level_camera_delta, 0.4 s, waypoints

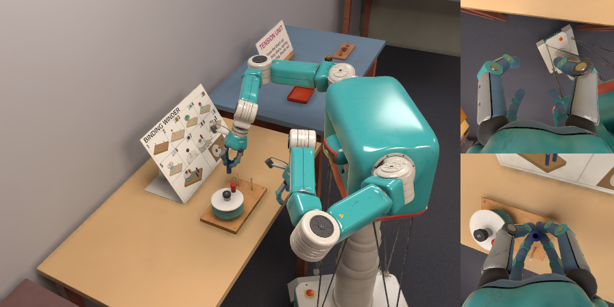R -82 1096 1318, -33 94 -11, 80 34 49, 14, tips 0 -14 123, 12 0 123, 0 13 123, -14 0 123. L 121 1007 1029, -8 100 3, -36 -5 93, 69, tips 0 41 123, 41 0 123, 0 -41 123, -41 0 123. Base. Camera 1216, -4 62 78, 100 7 0

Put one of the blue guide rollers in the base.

R527489486501500498486t500507497i491500495m500489494r510500495 L500500500500500500501t500500500m500500500r500500500 B500500500
